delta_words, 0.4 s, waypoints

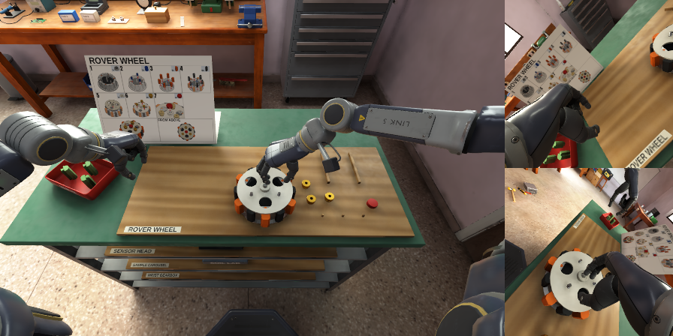R 68 518 366, -1 100 -1, -100 -1 3, 36, tips 15 21 125, 23 72 125, 6 72 125, -10 41 65, -21 38 58. L -293 467 366, 0 100 0, -27 0 -96, 23, tips 15 -20 125, 15 -73 126, 7 -44 74, -10 -40 66, -21 -39 60. Base. Head 0 52. Camera 640, 0 79 61, 100 0 0

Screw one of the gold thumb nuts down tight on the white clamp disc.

R right 102 down 13 near 1 cw 14 close 1t500500500i500500500r500500501l500501501 L right 1 up 1 close 1t500500500i500500500m500501500r500500500l501500500 B500500500 E500500
